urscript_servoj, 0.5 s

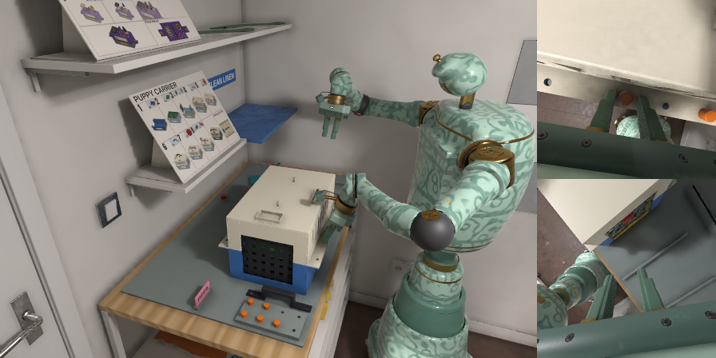R joints 87 43 -54 110 -140 137 143, 444 -182 1242, 16 19 -97, 77 -64 0, 31. L joints 79 50 -88 119 84 -88 82, 464 188 1029, 36 -9 -93, -27 -96 -1, 31. Torso joints 423. Base. Camera 564 1175 1728, 8 -89 -45, -100 -8 -1
servoj([1.5141, 0.7453, -0.9415, 1.9163, -2.4438, 2.3903, 2.5037]) # right
rq_move(184) # right
servoj([1.3726, 0.8796, -1.5369, 2.0707, 1.4681, -1.5299, 1.4274]) # left
rq_move(184) # left
set_torso([0.423])
set_base([0.000, 0.000, 0.0000])

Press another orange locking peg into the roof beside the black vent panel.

servoj([1.4134, 1.0608, -1.4788, 2.1077, 1.5880, -1.5058, 1.2584]) # left
set_base([0.000, 0.000, 0.0002])
